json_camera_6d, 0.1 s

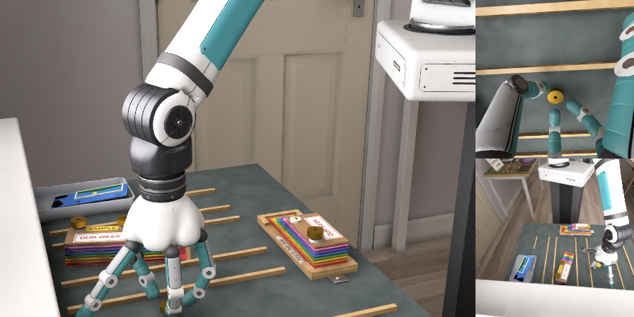R -94 184 895, 0 94 35, 80 20 -56, 36, tips 0 -26 146, 112 -36 129, 15 22 147, -16 21 146, -112 -36 130. Base. Camera 1264, 0 -94 -34
{"arm": {"position": [-0.094, 0.184, 0.895], "rotation": [0.597, -0.279, 0.752, 0.802, 0.204, -0.562], "gripper": 0.036, "thumb": [0.000, -0.026, 0.146], "index": [0.112, -0.036, 0.129], "middle": [0.015, 0.022, 0.147], "ring": [-0.016, 0.021, 0.146], "little": [-0.112, -0.036, 0.130]}, "base": [0.000, 0.000, 0.000]}

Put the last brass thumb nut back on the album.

{"arm": {"position": [-0.094, 0.193, 0.898], "rotation": [0.597, -0.278, 0.752, 0.802, 0.204, -0.562], "gripper": 0.036, "thumb": [0.000, -0.025, 0.146], "index": [0.112, -0.037, 0.130], "middle": [0.015, 0.022, 0.147], "ring": [-0.015, 0.021, 0.146], "little": [-0.112, -0.036, 0.130]}, "base": [0.000, 0.000, 0.000]}
